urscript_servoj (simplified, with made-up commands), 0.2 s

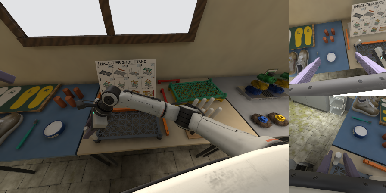R joints 51 2 -64 86 65 -70 -26, 407 200 126, -4 64 -76, 100 7 0, 40. L joints -16 117 38 103 112 -78 19, 479 368 419, 41 -7 -91, -18 -98 0, 128. Torso joints 396. Base. Head -15 47. Camera 147 -21 585, 66 -18 -73, -26 -97 0
right: servoj([0.8939, 0.0278, -1.1145, 1.4971, 1.1275, -1.2199, -0.4571])
right: rq_move(176)
left: servoj([-0.2825, 2.0435, 0.6649, 1.7921, 1.9616, -1.3653, 0.3231])
left: rq_move(0)
set_torso([0.396])
set_base([0.000, 0.000, 0.0000])
set_head([-0.2601, 0.8202])

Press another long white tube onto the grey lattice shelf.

right: servoj([0.9215, 0.0399, -1.0936, 1.5424, 1.1446, -1.2614, -0.4220])
left: servoj([-0.2821, 2.0434, 0.6650, 1.7929, 1.9614, -1.3654, 0.3239])
set_base([0.000, 0.000, -0.0003])
